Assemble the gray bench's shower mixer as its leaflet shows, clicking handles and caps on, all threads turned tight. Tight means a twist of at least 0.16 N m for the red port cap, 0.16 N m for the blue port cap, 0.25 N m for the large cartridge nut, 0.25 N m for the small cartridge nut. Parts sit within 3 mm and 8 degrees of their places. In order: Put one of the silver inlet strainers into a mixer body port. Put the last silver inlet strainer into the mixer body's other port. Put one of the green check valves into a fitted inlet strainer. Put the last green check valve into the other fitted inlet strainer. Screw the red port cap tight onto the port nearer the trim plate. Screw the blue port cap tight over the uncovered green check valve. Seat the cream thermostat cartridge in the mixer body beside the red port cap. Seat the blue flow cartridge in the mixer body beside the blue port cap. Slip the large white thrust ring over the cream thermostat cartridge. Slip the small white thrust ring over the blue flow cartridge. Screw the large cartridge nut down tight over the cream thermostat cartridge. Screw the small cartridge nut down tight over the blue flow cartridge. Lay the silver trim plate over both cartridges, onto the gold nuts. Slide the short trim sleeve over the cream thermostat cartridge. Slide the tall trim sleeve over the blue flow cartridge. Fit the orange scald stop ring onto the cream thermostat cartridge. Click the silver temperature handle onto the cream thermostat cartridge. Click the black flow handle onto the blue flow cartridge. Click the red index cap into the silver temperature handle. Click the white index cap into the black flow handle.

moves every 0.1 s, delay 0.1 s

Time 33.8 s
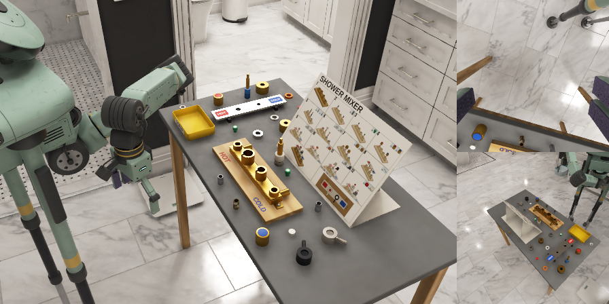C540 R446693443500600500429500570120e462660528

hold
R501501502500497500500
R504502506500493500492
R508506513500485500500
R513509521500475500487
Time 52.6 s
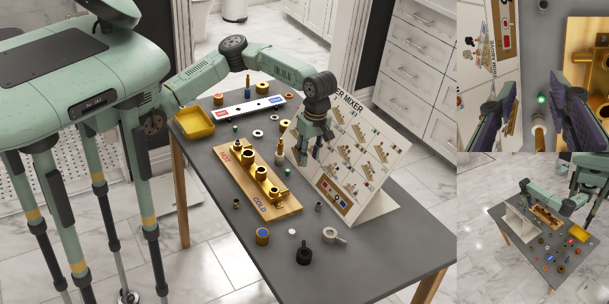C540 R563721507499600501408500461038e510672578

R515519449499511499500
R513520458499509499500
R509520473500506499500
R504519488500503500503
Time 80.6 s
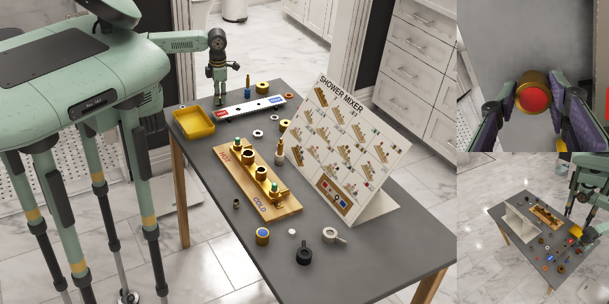C540 R491745632501600500526500403036e401687617

hold
R500492500
R500482498500499500500
R502469491500494500500
R504463480500489500500
R508469464500481500500
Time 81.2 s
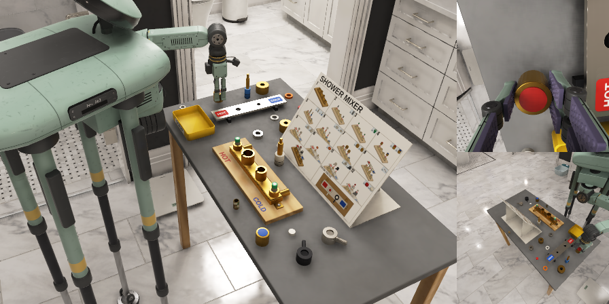C540 R491736630501600500531500405036e402681616

R511478450500474501500
R513486442499469501500
R513487440499467500500
R512489440499467500500e517476498
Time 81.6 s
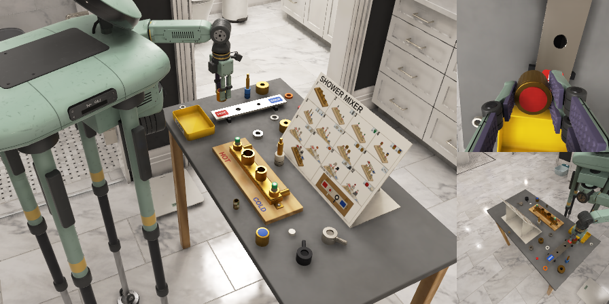C540 R495727610500600501563501423036e406670614

R513488438499466500500e524486503
R514488438499466500500e530493507
R513488438499466500500e536496508
R513488438499467500500e542497508
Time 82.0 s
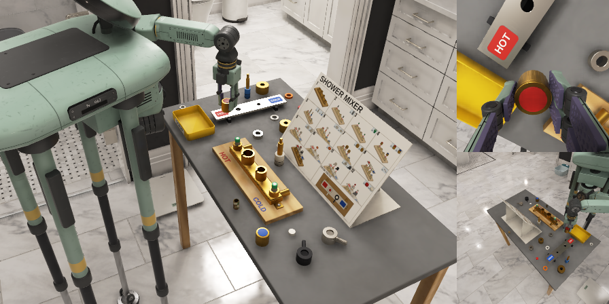C540 R500722585500600501592501460036e418665616

R513489440499467500500e548499507
R513491442499468500500e551498504
R512494445499470500500e549492499
R510507457499477499500e538489494
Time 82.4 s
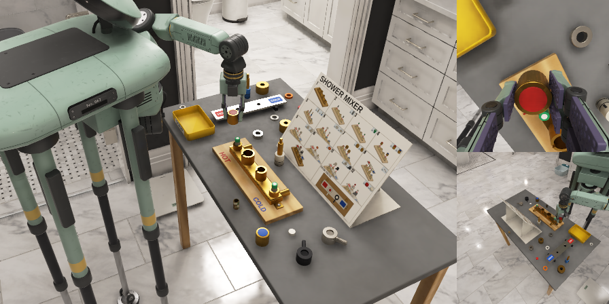C540 R505718564500600501600500500036e433664617

R507520471499484500500e525491495
R504526484499491500500
R502522494
R500513499
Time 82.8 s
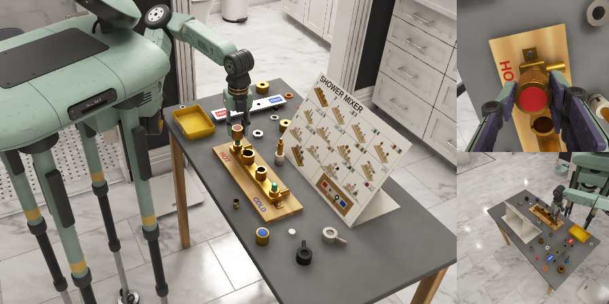C540 R508725550499600501597501525036e446660615

hold
hold
hold
R501501500
R501503500
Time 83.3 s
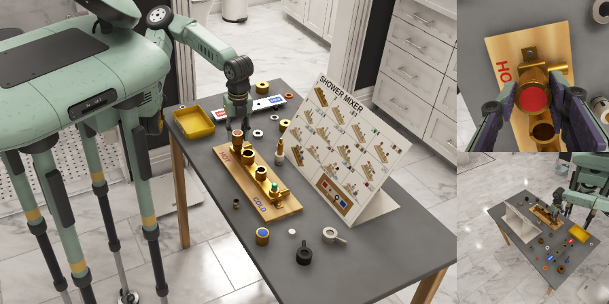C540 R508728550500600500597500525036e446661615

R501505500
R500506500
R500506500
R500506500
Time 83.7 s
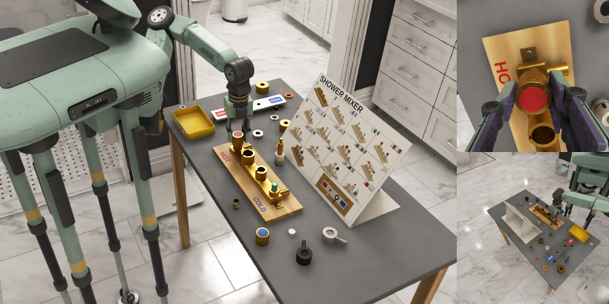C540 R508730550500600500597500525036e447661615

R500504500
R500502500
R500500500
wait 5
R500499500500522500500
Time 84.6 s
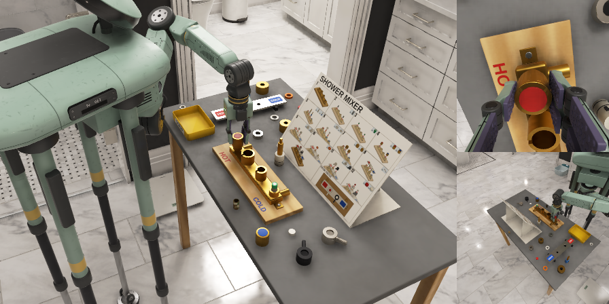C540 R508731550500600500597500525036e447662615

R500499500500544500500
R500499500500556500500
R500499500500556500500e510530509
R500499500500558500500
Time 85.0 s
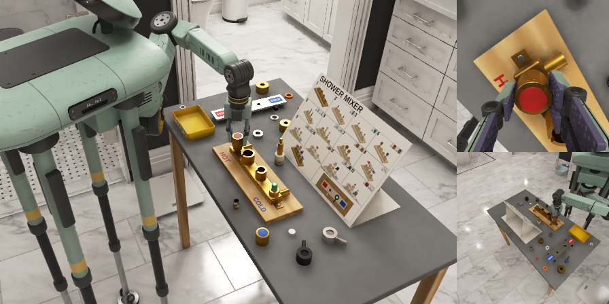C540 R508731550500600501594500467036e450671619

R500499500500557500500
R500499500500557500500
R499499500500557500500e509528504
R499499500500556500500e505516502
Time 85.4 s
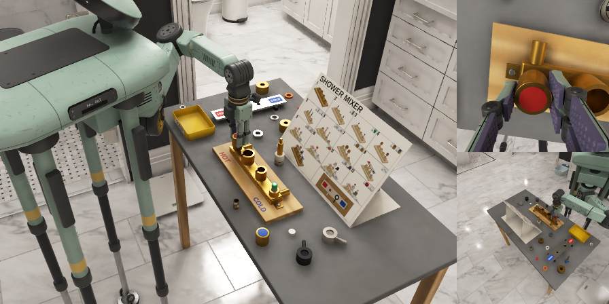C540 R508731550500600500542500409036e453682621

R499499500500557500500e502508501
R499499500500557500500e498497500
R499499501500558500500e498499500
R499499501500557500500e501502499
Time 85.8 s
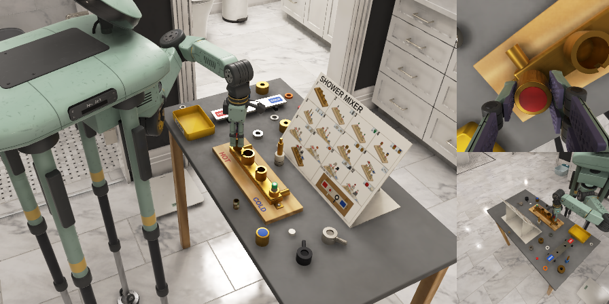C540 R508731550500600500464500407036e454684621

R499499501500557500500e500500499
R499499501500557500500e499500500
R499499501501557500500e499495499
R499499501501557500500
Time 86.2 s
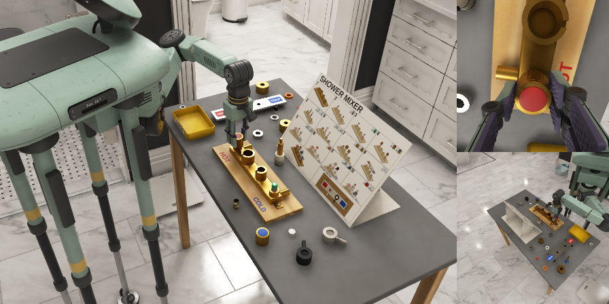C540 R508731550500600499408500461036e454684621

R500499501501557500500e499498501
R500499502501557500500e500499500
R500499502501556500500e498492499
R500499502501557500500e500501501
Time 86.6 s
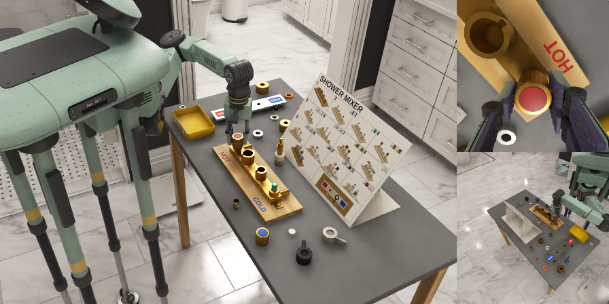C540 R508731550500600499408500539036e454685621

R500499501501557499500e499497500
R500499501501557499500e500500500
R500499501500557499500e498496499
R501499501500557500500e499498500
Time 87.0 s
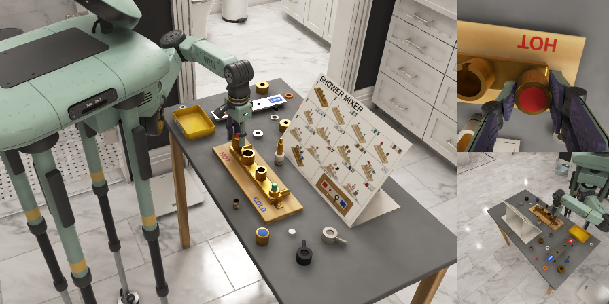C540 R508731550500600500464500593036e454685621

R501499501500556500500
R501499501500557499500
R501499501500553499500
R501499501500534499500
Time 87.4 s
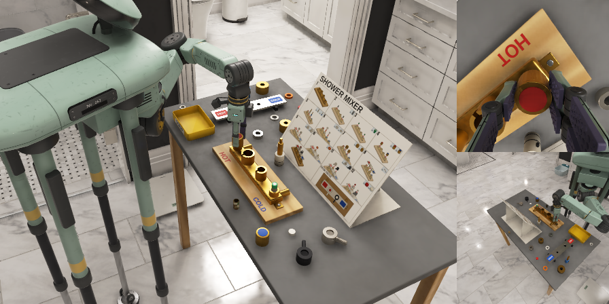C540 R508731550500600500542500591036e456691621

R501499500500514500500
hold
hold
R500500500500500500500
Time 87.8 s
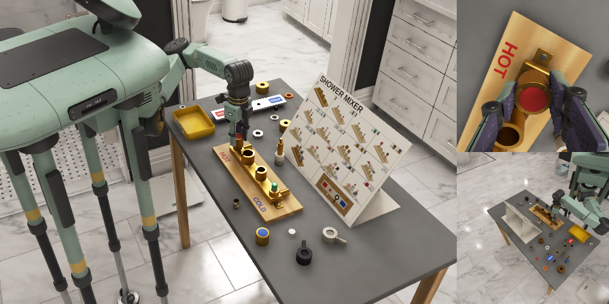C540 R508731550500600500561500579036e457692621

hold
hold
hold
R500500500500500500510
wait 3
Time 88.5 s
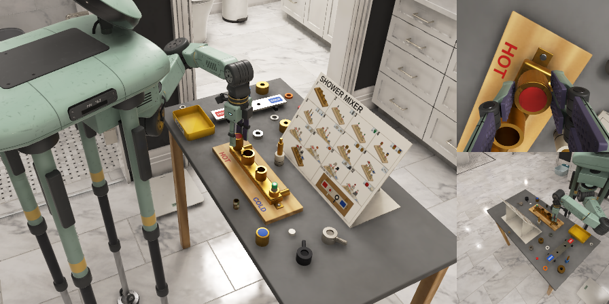C540 R508731550500600500561500579046e457692621

R500500500500498500500
R500500500500481500500e491476499
R501500500500460500500e486462498
R500499500500446500500
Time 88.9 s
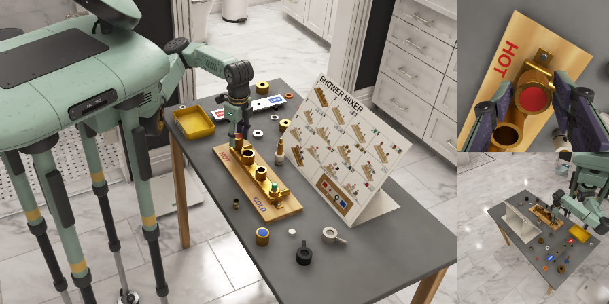C540 R508731550499600500546500589047e454684621

R500500500500444499500
R500500500500444500500
R500500500499444500500e491482497
R500499500499443500500
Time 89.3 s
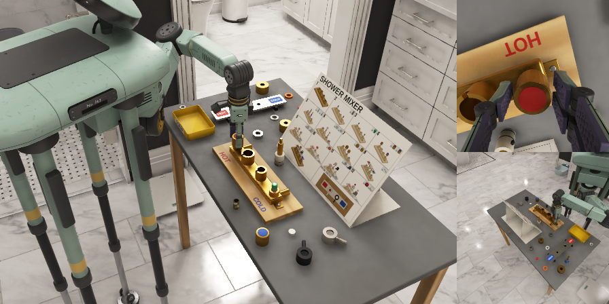C540 R508731550500600501480499598046e451676620

R500500500500444500500
R500500501500443500500e493480494
R500500500500444500500e498498500
R500500500500444500500e500502501
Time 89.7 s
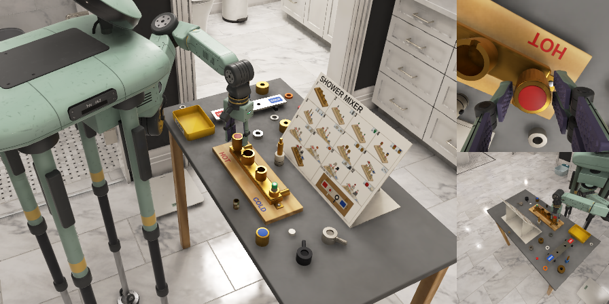C540 R508731550500600500415500553046e448667618

R500500500500443500500e501504501
R500500500500444500500e499499500
R500500500500444500500e501503501
R500500500500444500500e499497499
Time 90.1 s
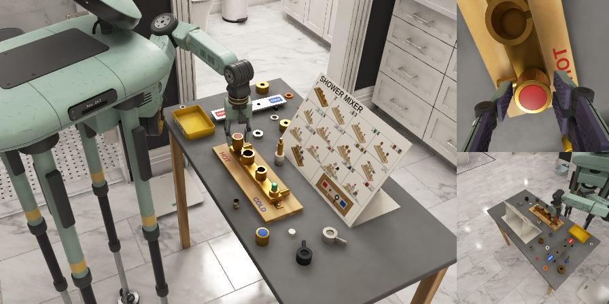C540 R508731550500600500403500476046e448668618

R500500500500444500500e500501500
R500500500500443500500e498496499
R500500500500444500500e501501500
R500500500500443500500e501501500
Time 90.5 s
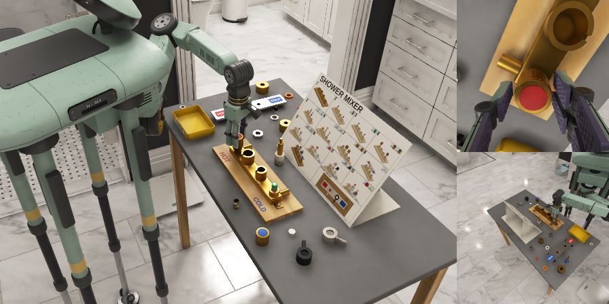C540 R508731550500600500458500409046e448668618

R500500500500443500500e501503501
R500500500500443500500e500498499
R500500500500445500500e500500500
R500500500500461500500
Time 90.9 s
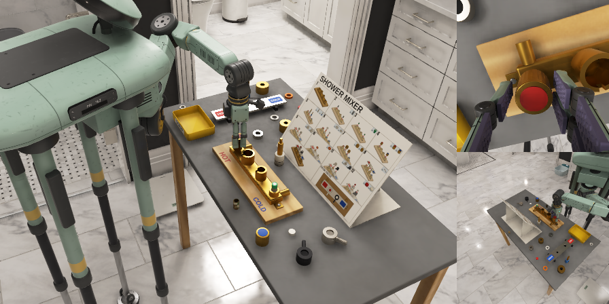C540 R508731550500600500536500407046e448668618

R500500500500483500500
hold
R500500500500500500460
R500500500500500500460
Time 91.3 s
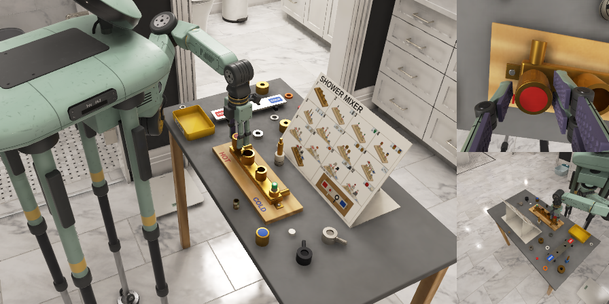C540 R508731550500600500558500418046e448667618

R500500500500500500460
R500500500500500500460
hold
hold
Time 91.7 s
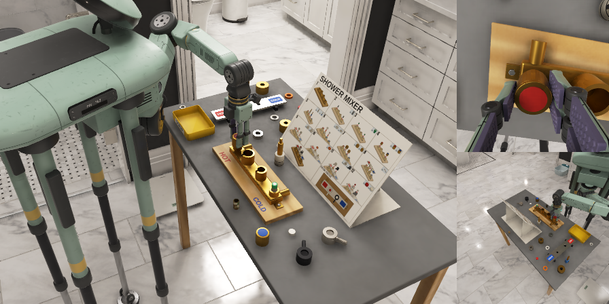C540 R508731550500600500558500418037e448667618

R500500500500502500500
R500500500500519500500
R500500500500541500500
R500500500500554500500e510529507
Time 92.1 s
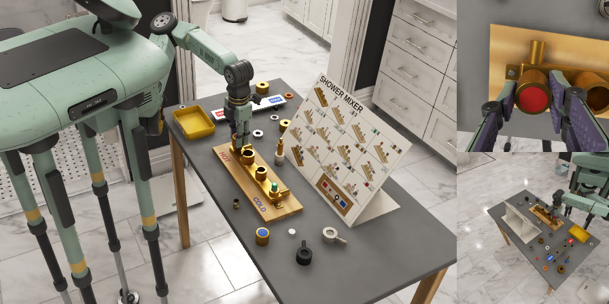C540 R508731550500600500550500413036e448668618

R500500500500558500500
R499500500500558500500
R499500500500557500500
R499500500500558500500e506519503
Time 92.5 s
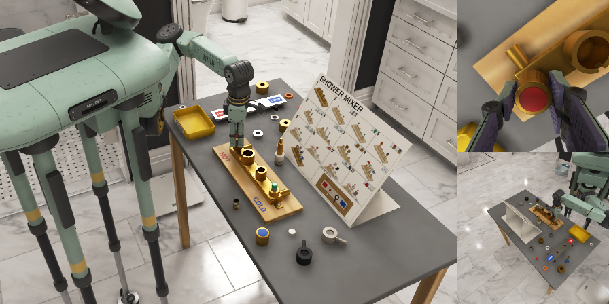C540 R508731550500600500473500404036e452680620

R499500501500559500500e502508501
R499500501500558500500e500502500
R499500501500559500500e498498500
R499500501500559500500e499500500
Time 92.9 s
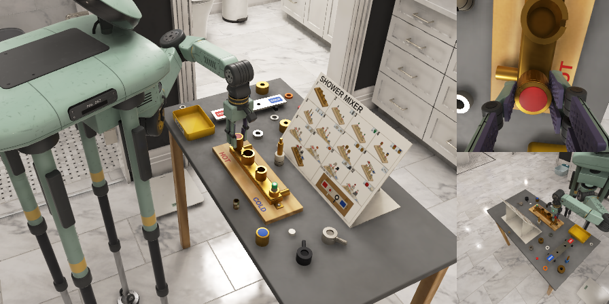C540 R508731550500600500411500453036e454684621

R500500501500558500500e498499501
R500500501500559500500e501505501
R500500501500558500500e498499501
R500500501500558500500e500501500
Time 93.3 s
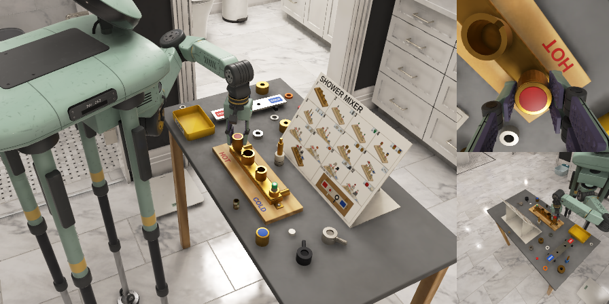C540 R508732550500600500410500544036e454685621

R500500501500557500500e497495500
R500500501500558500500e499501501
R500500501500559499500e497495499
R500500501500558500500
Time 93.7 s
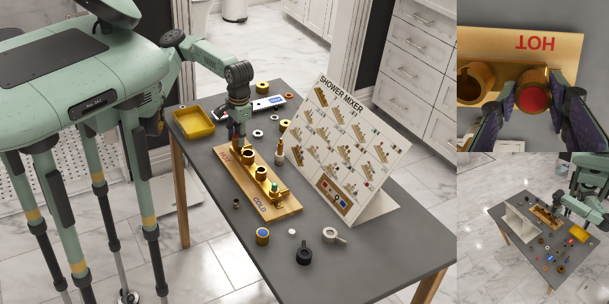C540 R508732550500600500461500592036e454684621

R500500501500558500500
R501500501500558500500e507521502
R501500501500557500500
R501500501500540500500
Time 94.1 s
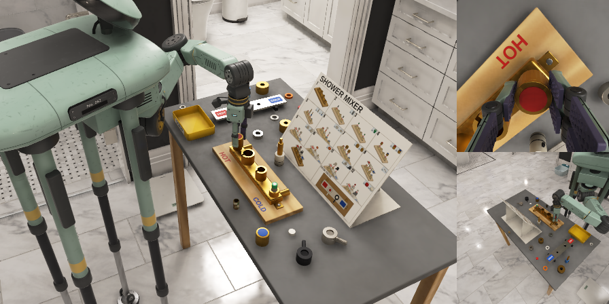C540 R508732550500600500540500591036e456689621

R501500501500518500500
hold
R501500501500500500500
hold
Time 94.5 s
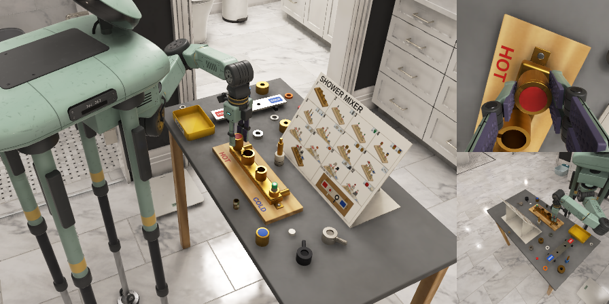C540 R508732550500600500570500571036e458693621

R500500500500500500500
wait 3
R500500500500500500510
hold
hold
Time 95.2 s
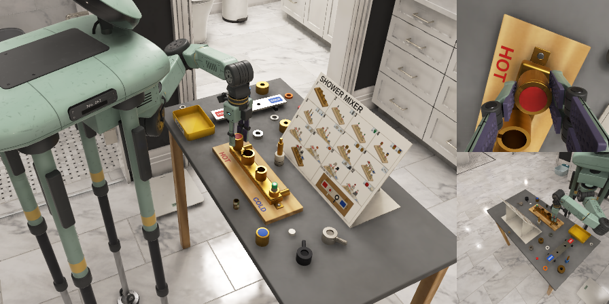C540 R508732550500600500571500571042e458693621

hold
R500500500500499500500
R500500500500485500500
R500500500500463500500
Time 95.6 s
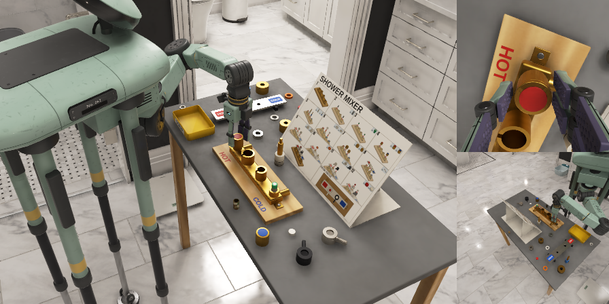C540 R508732550500600500565500576046e457692621

R500500501500447500500
R500500500500443500500
R500500500500443500500
R500499500500441500500
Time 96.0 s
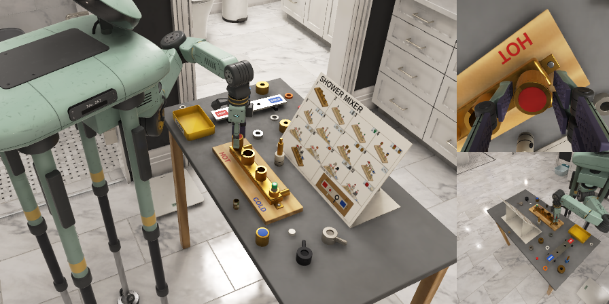C540 R508732550500600500505500600046e455686621

R500499500500441500500
R500500500500442500500
R500500501500442499500
R500500500499441499500e487470492
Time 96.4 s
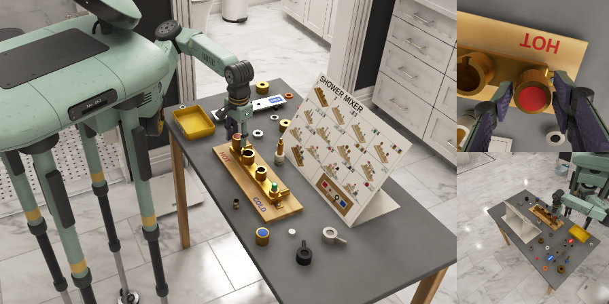C540 R508732550500600501423500563046e450673619

R500500500499442500500e493485496
R500500500500442500500e499495498
R500500500500442500500e501504501
R500500500500442500500e499497499
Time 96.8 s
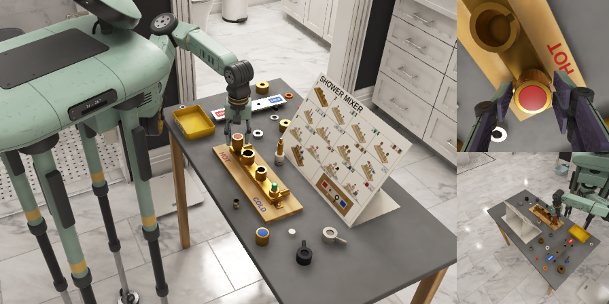C540 R508732550500600500401500487046e448668618

R500500500500442500500e499500501
R500500500500441500500e500501501
R500500500500441500500e500501501
R500500500500442500500e502504501
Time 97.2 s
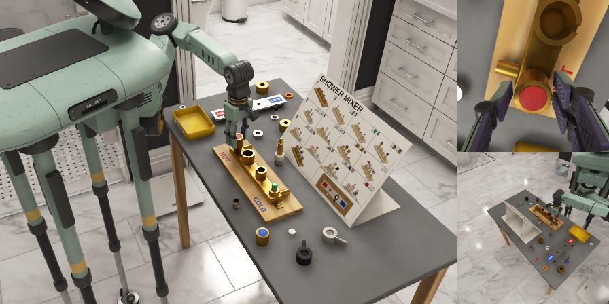C540 R508732550500600500434500424046e448668618

R500500500500442500500e499498499
R500500500500442500500e500501500
R500499500500441500500e499498500
R500500500500442500500e501503501
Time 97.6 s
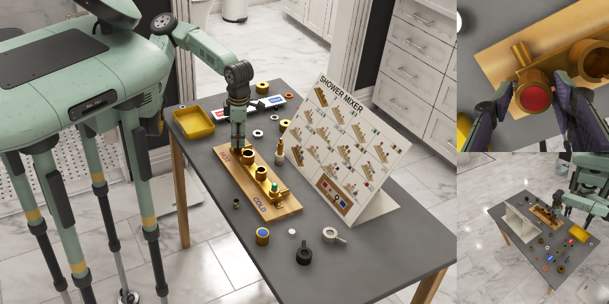C540 R508731550500600500521500402046e448668618

R500500500500456500500
R500500500500478500500e500500500
hold
R500500500500500500460
